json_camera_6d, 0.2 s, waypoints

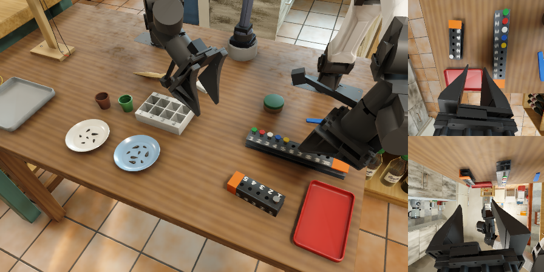R 4 -69 678, 60 80 -1, 63 -46 63, 64. L 203 13 594, -28 60 75, 64 -46 61, 32. Camera 598, -4 -66 -75
{"right": {"position": [0.004, -0.069, 0.678], "rotation": [-0.499, 0.380, 0.779, 0.630, -0.458, 0.627], "gripper": 0.064}, "left": {"position": [0.203, 0.013, 0.594], "rotation": [-0.710, -0.656, 0.255, 0.644, -0.459, 0.612], "gripper": 0.032}}

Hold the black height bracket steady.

{"right": {"position": [0.018, -0.030, 0.663], "rotation": [-0.567, 0.348, 0.747, 0.600, -0.447, 0.664], "gripper": 0.064}, "left": {"position": [0.186, 0.039, 0.584], "rotation": [-0.815, -0.574, 0.079, 0.467, -0.571, 0.675], "gripper": 0.032}}
